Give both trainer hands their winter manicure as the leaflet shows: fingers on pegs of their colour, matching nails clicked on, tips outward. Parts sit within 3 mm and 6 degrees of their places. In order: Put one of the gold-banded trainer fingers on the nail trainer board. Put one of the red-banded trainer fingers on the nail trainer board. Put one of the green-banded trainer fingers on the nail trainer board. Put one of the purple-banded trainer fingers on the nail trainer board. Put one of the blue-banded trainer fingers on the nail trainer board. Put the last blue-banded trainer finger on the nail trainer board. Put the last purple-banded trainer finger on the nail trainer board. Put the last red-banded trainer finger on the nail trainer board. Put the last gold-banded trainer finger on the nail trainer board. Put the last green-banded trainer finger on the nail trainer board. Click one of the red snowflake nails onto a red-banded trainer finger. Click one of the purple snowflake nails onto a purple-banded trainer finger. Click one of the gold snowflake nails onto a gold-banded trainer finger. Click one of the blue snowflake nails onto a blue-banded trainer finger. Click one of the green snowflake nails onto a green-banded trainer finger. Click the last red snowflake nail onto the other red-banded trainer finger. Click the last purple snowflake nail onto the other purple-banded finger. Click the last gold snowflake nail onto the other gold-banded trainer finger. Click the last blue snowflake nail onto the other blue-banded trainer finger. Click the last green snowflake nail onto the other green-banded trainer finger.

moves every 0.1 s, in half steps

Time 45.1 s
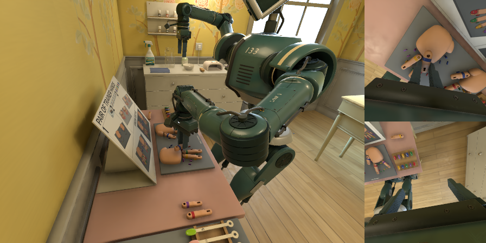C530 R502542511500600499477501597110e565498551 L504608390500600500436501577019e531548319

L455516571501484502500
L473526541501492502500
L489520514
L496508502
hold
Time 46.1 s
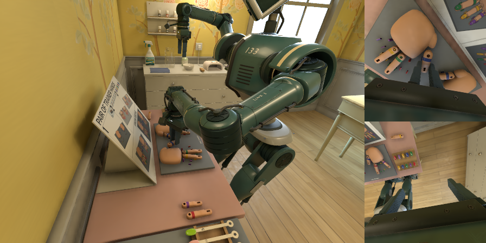C530 R502542511500600499477501597110e565498551 L498614400500600500429500571019e525552329

L500518500
L500516500
L500512500
L500510500
hold
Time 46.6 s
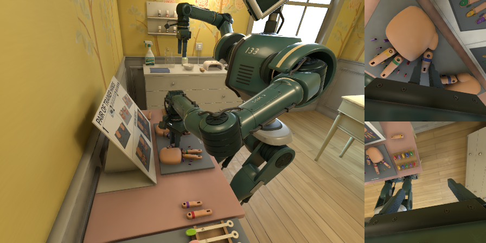C530 R502542511500600499477501597110e565498551 L498618400500600500429500571019e525554330

hold
L500504500500500500510
L500504500500500500505
hold
hold
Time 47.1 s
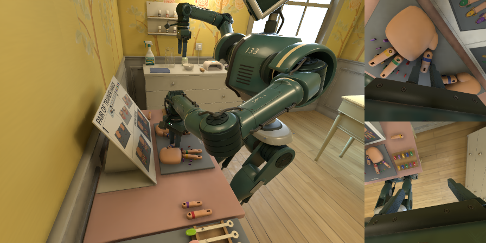C530 R502542511500600499477501597110e565498551 L498618400499600500429500571024e525554330

L499492498
L499474498
L505458482500506500500
L515454451500514500500
L521464420500520500497
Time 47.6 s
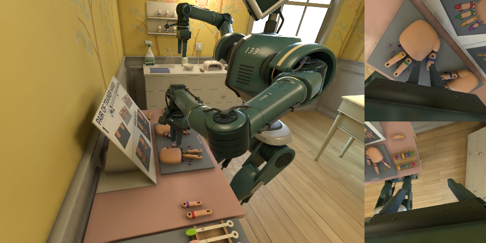C530 R502542511500600499477501597110e565498551 L500609393499600500434499576023e527550325

L527484400499524498500e562474419
L530496392499528498500e575472418
L529500390500528500500
L531500389500528500500
L531500389500528500500
